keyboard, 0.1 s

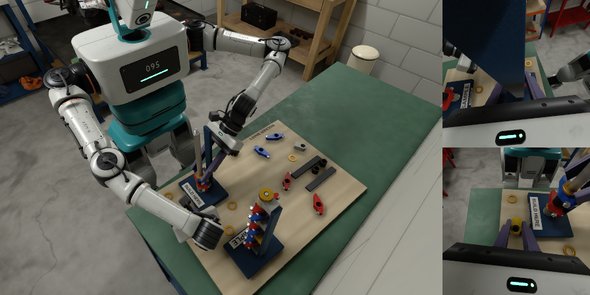R -114 803 394, -34 75 57, 86 0 51, 29. L -65 698 489, -53 74 -41, -61 0 79, 47. Base. Camera 835, 0 76 65, 100 -1 0

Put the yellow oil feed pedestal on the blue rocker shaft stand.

R> r7 x29 L> d6 r2 w3
